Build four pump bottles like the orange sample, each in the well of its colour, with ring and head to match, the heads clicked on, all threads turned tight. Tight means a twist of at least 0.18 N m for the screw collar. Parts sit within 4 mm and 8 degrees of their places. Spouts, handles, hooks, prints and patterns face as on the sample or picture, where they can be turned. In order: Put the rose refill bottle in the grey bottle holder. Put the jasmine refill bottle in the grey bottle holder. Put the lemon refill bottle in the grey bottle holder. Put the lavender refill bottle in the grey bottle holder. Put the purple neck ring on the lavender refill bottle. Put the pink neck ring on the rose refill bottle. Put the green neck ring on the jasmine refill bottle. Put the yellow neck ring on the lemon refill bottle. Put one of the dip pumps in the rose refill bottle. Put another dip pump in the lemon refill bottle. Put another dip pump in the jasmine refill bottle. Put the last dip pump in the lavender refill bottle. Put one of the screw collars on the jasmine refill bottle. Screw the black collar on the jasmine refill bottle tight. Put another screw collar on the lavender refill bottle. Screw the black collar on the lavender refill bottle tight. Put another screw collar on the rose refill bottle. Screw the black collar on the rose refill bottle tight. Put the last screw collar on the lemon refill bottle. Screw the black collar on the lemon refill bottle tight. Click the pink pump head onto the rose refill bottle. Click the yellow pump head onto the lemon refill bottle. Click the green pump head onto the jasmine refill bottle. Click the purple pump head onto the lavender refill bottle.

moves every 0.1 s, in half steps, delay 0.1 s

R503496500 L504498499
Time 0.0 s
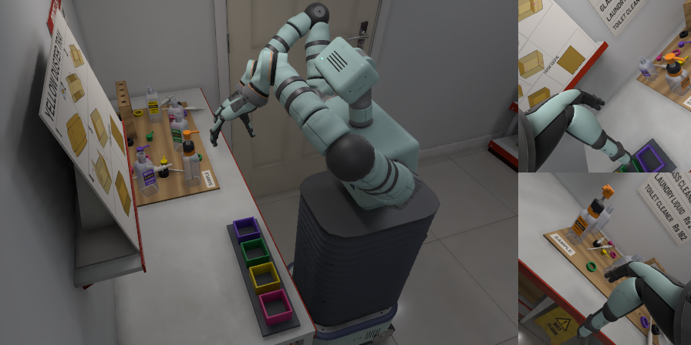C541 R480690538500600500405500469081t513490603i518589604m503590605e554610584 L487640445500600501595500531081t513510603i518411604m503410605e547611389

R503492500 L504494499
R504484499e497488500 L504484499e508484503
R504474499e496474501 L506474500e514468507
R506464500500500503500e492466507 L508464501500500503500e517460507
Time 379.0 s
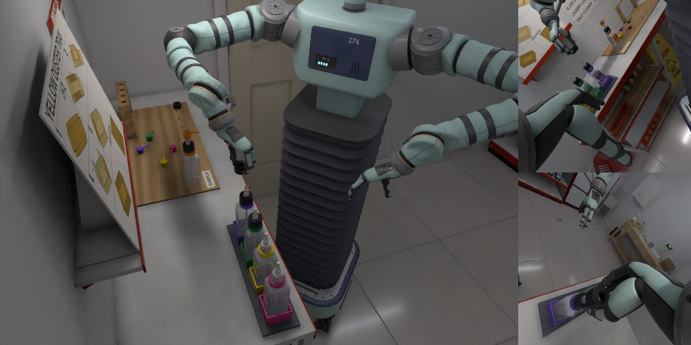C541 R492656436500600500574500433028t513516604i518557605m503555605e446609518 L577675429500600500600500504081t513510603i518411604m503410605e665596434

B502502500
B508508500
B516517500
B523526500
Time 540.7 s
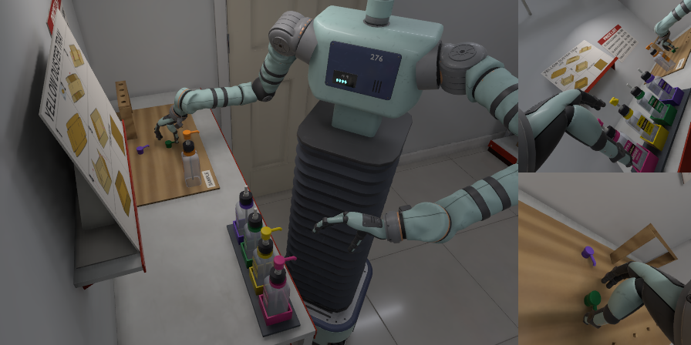C541 R419709539500600501405499530056t513505605i518573605m503574606e509669564 L545664383446584507582554484081t513510603i518415605m504411605e649607393

R501490502497464500500
R503490503500464500500
R501490502500464500500
R500490503498466501500
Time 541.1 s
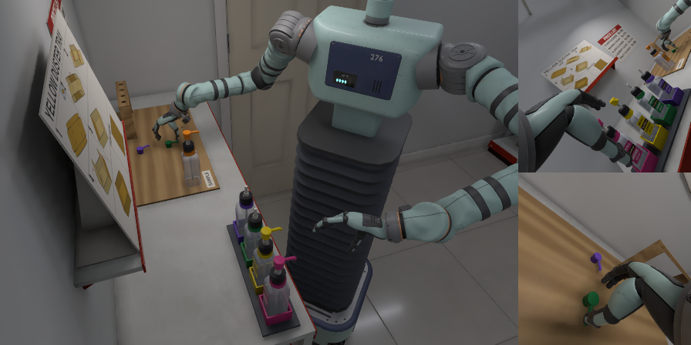C541 R420708540500600501400500502056t513505605i518573605m503574606e509662573 L546664383446584507582554484081t513510603i518415605m504411605e649607393

R501490502498466501500
R501490502499464498500
R501490502499464498500
R501490502500466500500
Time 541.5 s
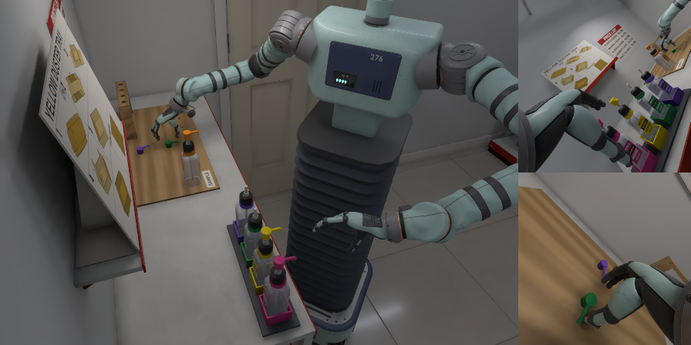C541 R419706540500600500403500475056t513505605i518573605m503574606e506654581 L546664383446584507582554484081t513510603i518415605m504411605e649607393

R501490502500466500500
R503490500499464498500
R503490500499464498500
R501492502500464500500
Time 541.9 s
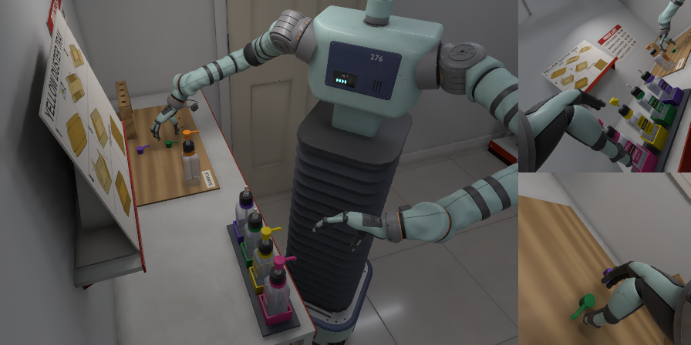C541 R420705540500600500414500450056t513505605i518573605m503574606e502645587 L545664383446584507582554484081t513510603i518415605m504411605e649607393

R501492502500464500500
R502490499500464500500
R502490499500466500500
R501490502500466500500
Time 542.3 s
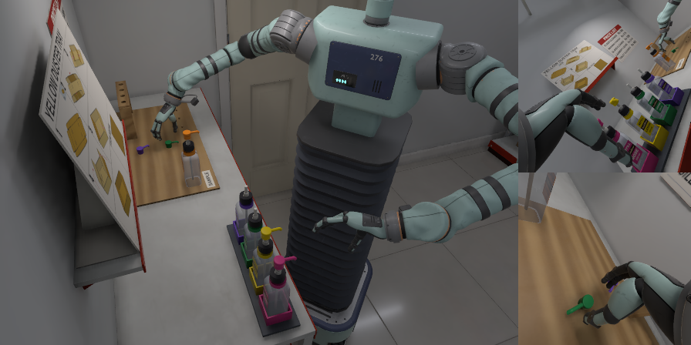C541 R419703540500600500431500428056t513505605i518573605m503574606e497639589 L545664384446584507582554484081t513510603i518415605m504411605e649607393

R501492502500464500500
R503492500500464500500
R502490499500464500500
R502490499500464500500
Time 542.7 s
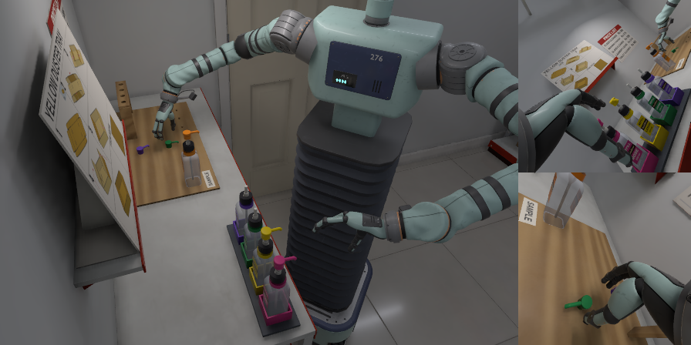C541 R420702540500600500453500412056t513505605i518573605m503574606e493638587 L545664384446584507582554484081t513510603i518415605m504411605e649607393

R502492499500464500500
R501492502500464500500
R503492500500464500500
R503492500500466500500
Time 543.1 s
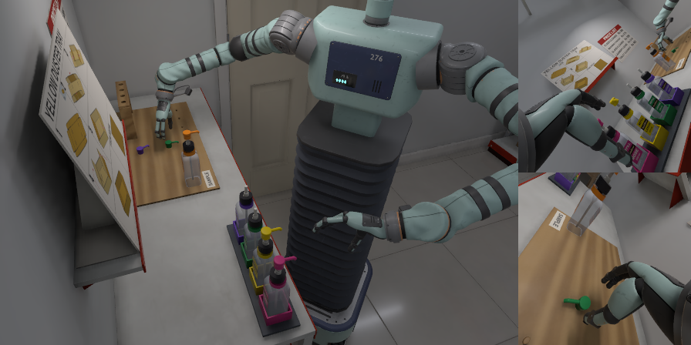C541 R419701540500600500479500402056t513505605i518573605m503574606e489639584 L545664383446584507582554484081t513510603i518415605m504411605e649607393

R503494500500466500500
R503494500500464500500
R501494502500464500500
R501494502502466499500
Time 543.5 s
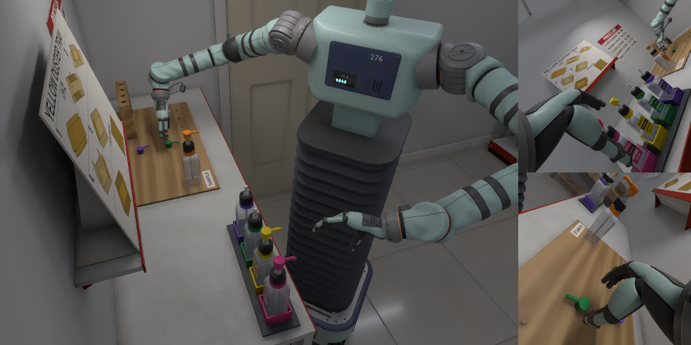C541 R419701540500600499507499400056t513505605i518573605m503574606e484639580 L545664383446584507582554484081t513510603i518415605m504411605e649607393

R502494499502466499500
R502494499501466502500
R503496500501470502500
R503494500500474500500
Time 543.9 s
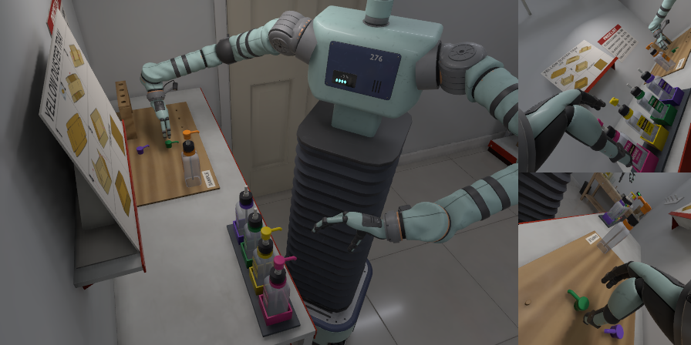C541 R419700540500600500533500405056t513505605i518573605m503574606e478638575 L545664383446584507582554484081t513510603i518415605m504411605e649607393

R503496500500480500500
R501496502500486500500
R503496503500488500500
R503496500500486500500
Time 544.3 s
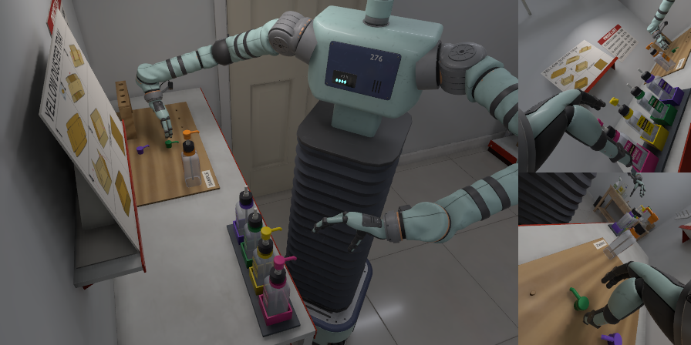C541 R419700540500600500546500411056t513505605i518573605m503574606e474637572 L545664383446584507582554484081t513510603i518415605m504411605e649607393

R503496500500484500500
R503496500500484500500
hold
hold
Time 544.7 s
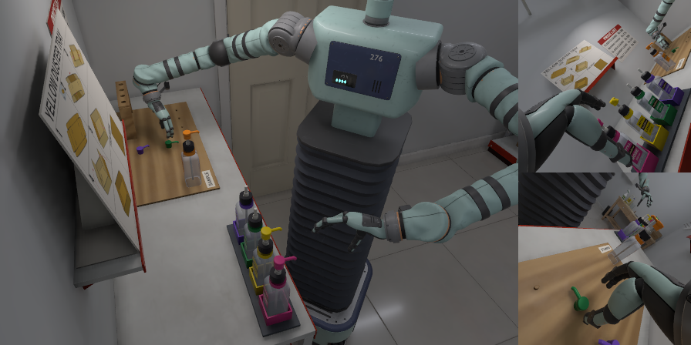C541 R419700539500600500556499417056t513505605i518573605m503574606e472637569 L545664383446584507582554484081t513510603i518415605m504411605e649607393

R504494502501500502500
hold
R501496502500500500500
hold
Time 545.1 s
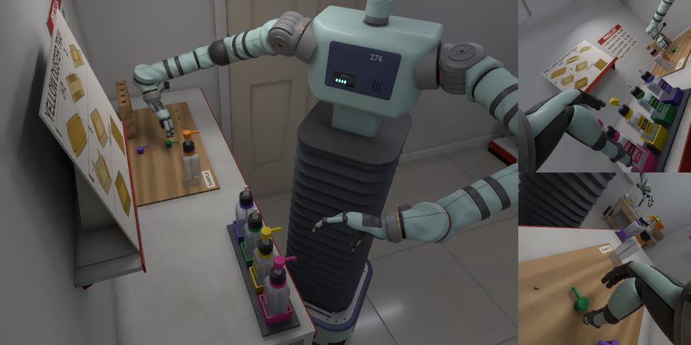C541 R419700540500600500556500417056t513505605i518573605m503574606e472637569 L545664383446584507582554484081t513510603i518415605m504411605e649607393

R503496500
hold
R503500500t500502500i500497500m500497500
R503514500500508500500t500504500i500495500m500495500
R503532500500514500500i500495500
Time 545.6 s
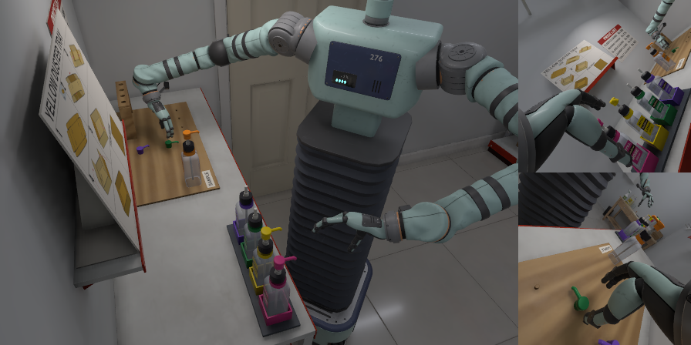C541 R419701539500600500556500417056t513505605i518573605m503574606e472637569 L545664383446584507582554484081t513510603i518415605m504411605e649607393

R503546500498516501500t500504500i500495500m500495500
R503550500498514501500t500504500i500495500m500494500
R503542500501508502500i500495500
R503530500501504502500t500504500i500495500m500494500
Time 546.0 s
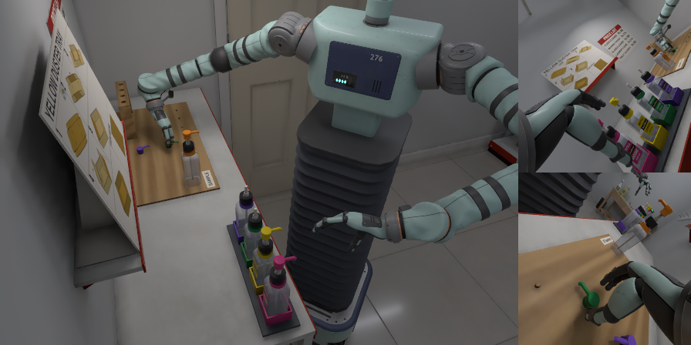C541 R419711539500600499546499411045t513509605i518567605m503567606e473643566 L545664383446584507582554484081t513510603i518415605m504411605e649607393

R503512500t500504500i500495500m500494500
Rt500504500i500495500m500494500
Rt500504500i500495500m500494500
Rt500505500i500495500m500494500
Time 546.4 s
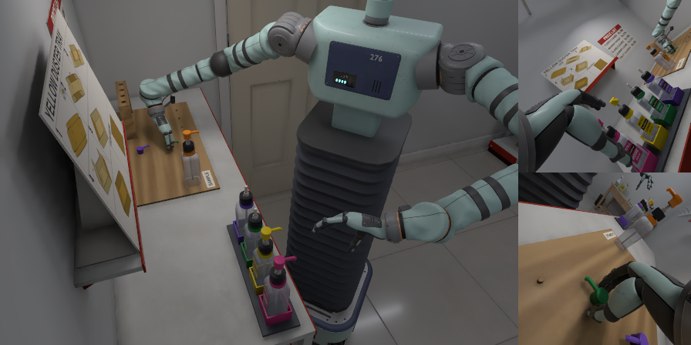C541 R419715539500600500545500411035t513513605i518561605m503560606e473645564 L545664383446584507582554484081t513510603i518415605m504411605e649607393

Rt500505500i500495500m500494500
Rt500505500i500495500m500494500
Rt500506500i500495500m500494500
Rt500506500i500495500m500494500
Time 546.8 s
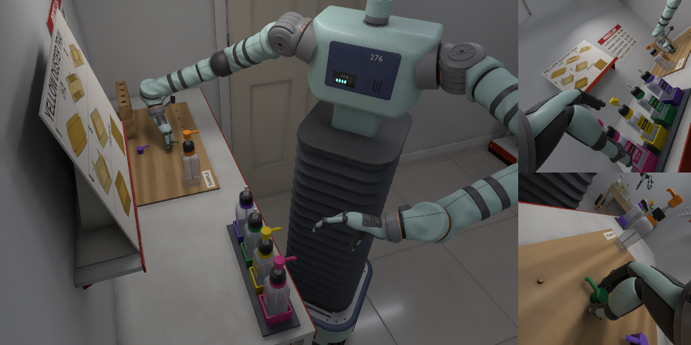C541 R419715539500600500545500411023t513519605i518555605m503553606e473645564 L545664383446584507582554484081t513510603i518415605m504411605e649607393

Rt500506500i500495500m500494500
Rt500503499i500498499m500498499
R501498502t500508498i500496498m500498498
Rt500512496i499494497m501497497
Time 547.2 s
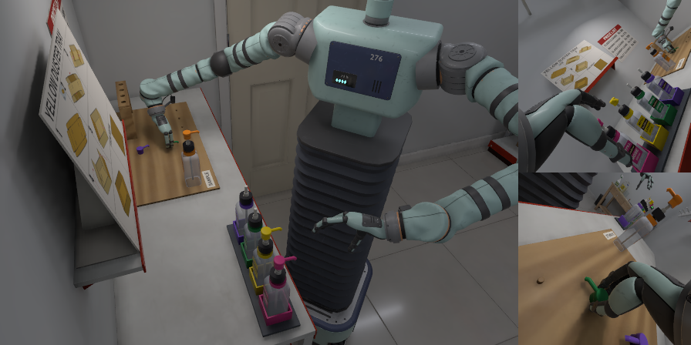C541 R419715539500600500545500411017t513521605i518552606m503549607e473645564 L545664383446584507582554484081t513510603i518415605m504411605e649607393

Rt500513497
Ri499493498m501495498
hold
hold
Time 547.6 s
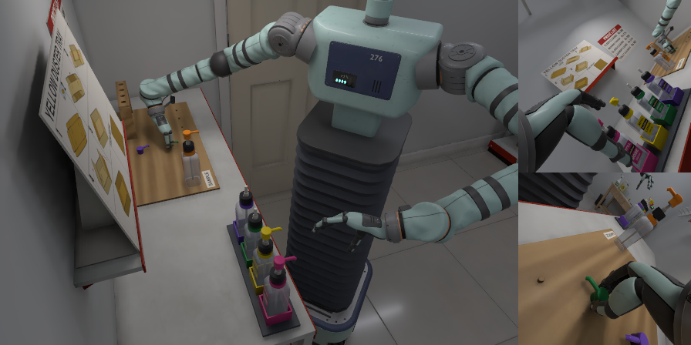C541 R419715539500600500545500411016t513523604i517552605m504550605e473645563 L545664383446584507582554484081t513510603i518415605m504411605e649607393

Rm500495498
hold
R503494500
R503482500
R502468496
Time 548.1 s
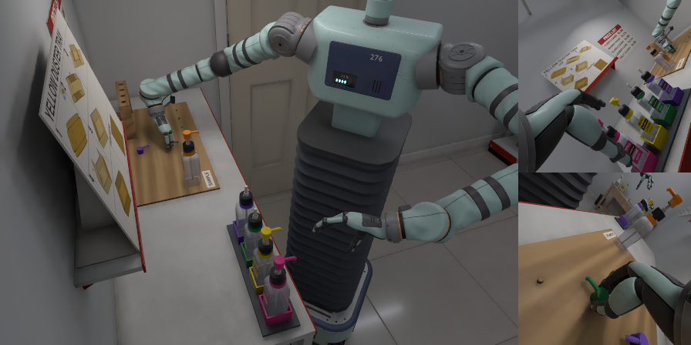C541 R419715539500600500545500411016t513523605i517552605m504550605e473645563 L545664383446584507582554484081t513510603i518415605m504411605e649607393

R503460479
R502456456
R502456432
R504454414
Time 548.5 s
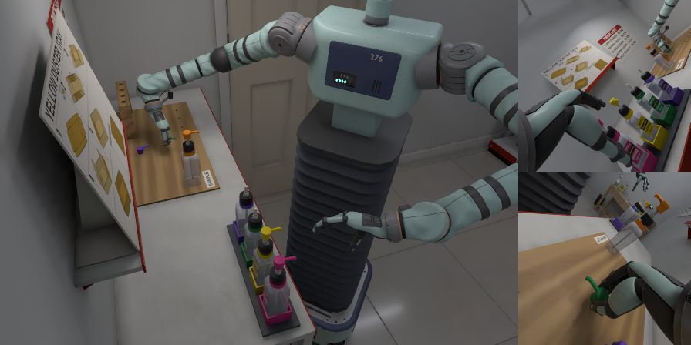C541 R419706532500600500545500411015t513523605i517552605m504550605e473642567 L545664384446584506582554484081t513510603i518415605m504411605e649607393

R508454406
R509456404
R512458404
R516460406
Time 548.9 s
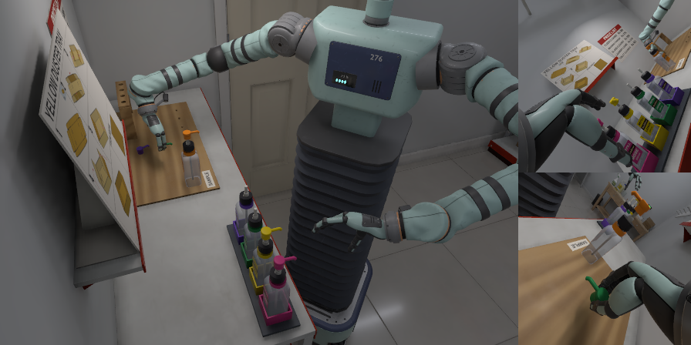C541 R420697511500600501545501411015t513523605i517552605m504550605e470640564 L545664383446584507582554484081t513510603i518415605m504411605e649607393

R522460407
R525460407
R528462407
R532462409
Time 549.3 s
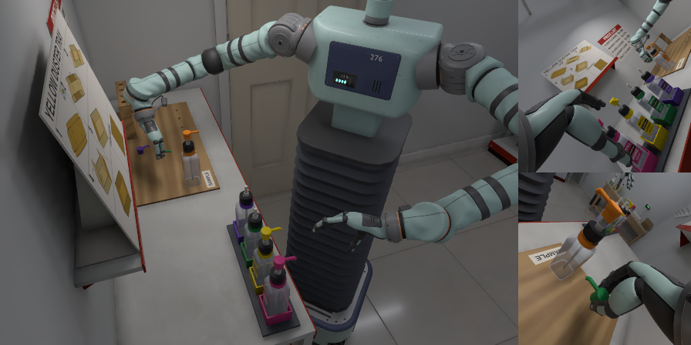C541 R424689490500600501545501411015t513523605i517552605m504550605e466639558 L545664383446584506582554484081t513510603i518415605m504411605e649607393

R537462409
R543462412
R548462415
R551464416
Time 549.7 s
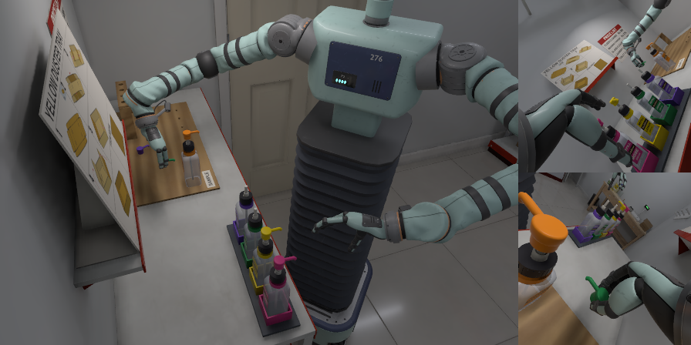C541 R432682469500600501545501411015t513523605i517552605m504550605e462639549 L545664383446584507582554484081t513510603i518415605m504411605e649607393

R554464419
R558466423
R565466425
R567466428 L501498504500498500500
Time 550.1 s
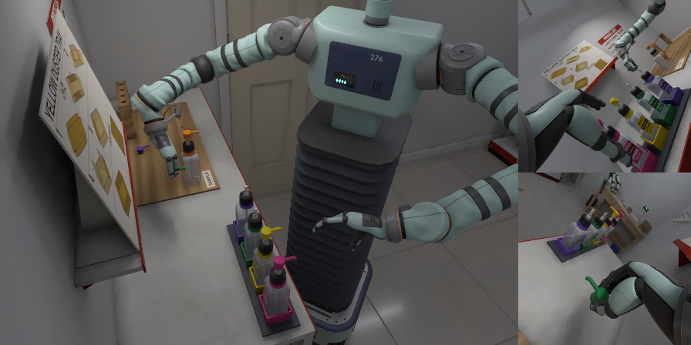C541 R444675451500600501545501411015t513523605i517552605m504550605e458638539 L545664383446584507582554484081t513510603i518415605m504411605e649607393

R570466431e497508444 L498498523500492500500
R575468434 L494496545500482500500
R579468439 L488496566498474501500
R582468442 L485496580498470501500
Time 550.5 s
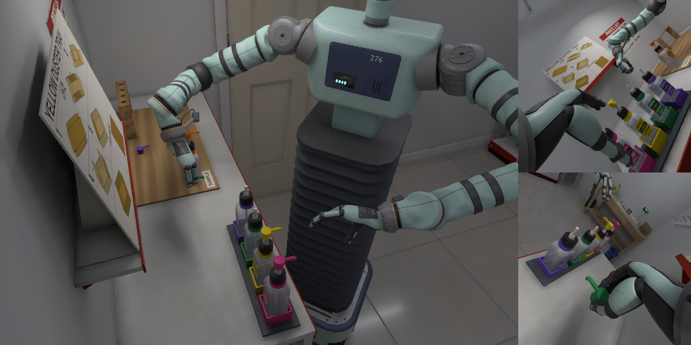C541 R460668435500600501545501411015t513523605i517552605m504550605e457639526 L544664390446584501584554492081t513510603i518415605m504411605e652609394

R584470445 L485498583500468500500
R584472448e511506437 L485498583500468500500e495596528
R588474449 L483496581498468501500e478596530
R590478454 L483496581498466501500e461600534
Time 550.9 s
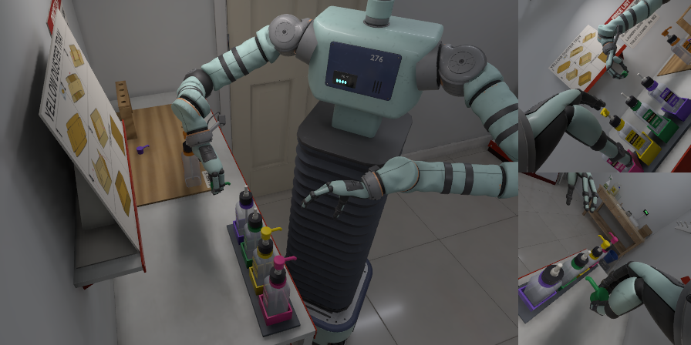C541 R479662422500600500545501411015t513523605i517552605m504550605e458638513 L540664408447584488583554512081t513510603i518415605m504411605e655628400

R589482459 L482498582498466501500
R585484463 L482498580498468501500
R565490475 L487496567500474500500
R545498485 L491496550499480498500
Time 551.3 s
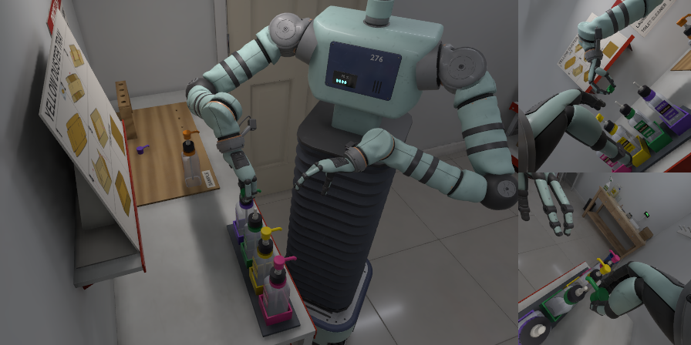C541 R498659412500600500545501411015t513523605i517552605m504550605e462638498 L536664425451584476577555532081t513510603i518415605m504411605e644651410

R523500493 L495498528499488498500
hold
hold
hold
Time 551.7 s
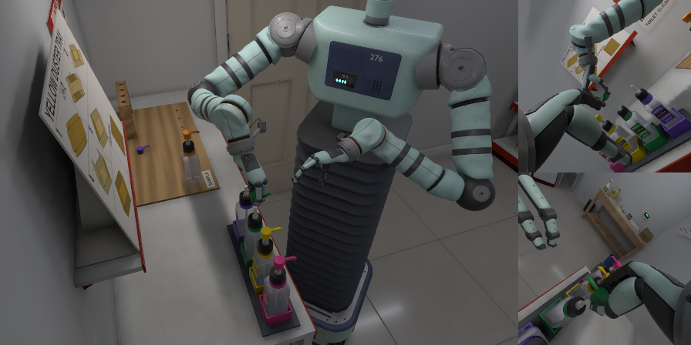C541 R502659411500600500545500411015t513523605i517552605m504550605e464639494 L535664430453584472575554538081t513510603i518415605m504411605e637661418

hold
hold
hold
L504496502
hold
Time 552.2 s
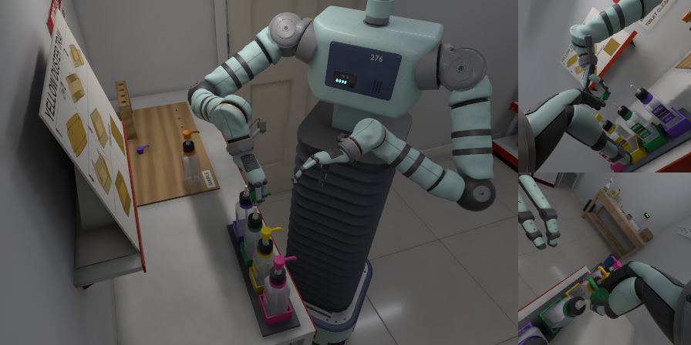C541 R502659411500600500545500411015t513523605i517552605m504550605e464639494 L535664430453584472575554538081t513510603i518415605m504411605e637661417

L503498500
hold
hold
R504510502497496503500t501511497 L479500492498498501500e479494492
R506524500495492504500 L456504480
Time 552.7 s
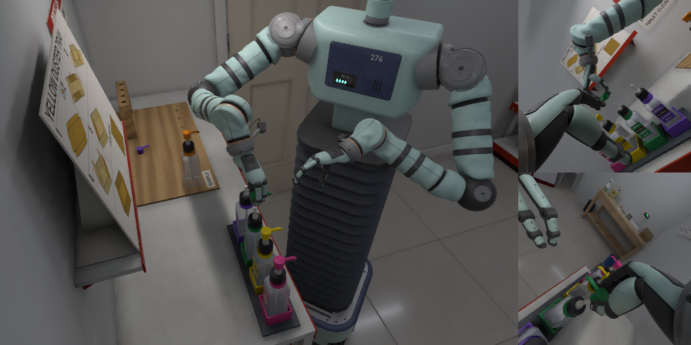C541 R502660411500600500545500411015t513523605i517552605m504550605e464639494 L535664429453584472575554538081t513510603i518415605m504411605e638660417

R503526500 L439508473500496500500
R501522502 L430508468500496500500
R503518503 L434504470
R503510503 L448502474e457484487
